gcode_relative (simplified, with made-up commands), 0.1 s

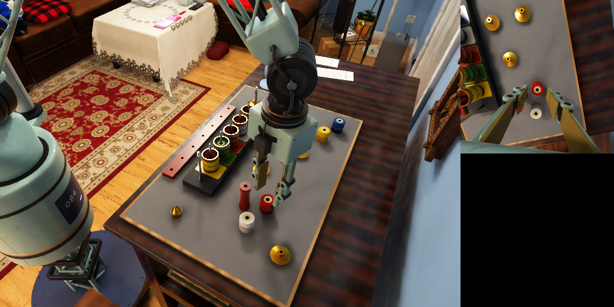R 726 -85 99, -1 1 -100, 64 -77 -2, 54. Camera 622 -562 707, 0 70 -71, 100 0 0

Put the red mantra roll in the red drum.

G91 G1 X0.6 Y-0.7 Z-1.1 A0.0 B0.0 C0.0 S54.0
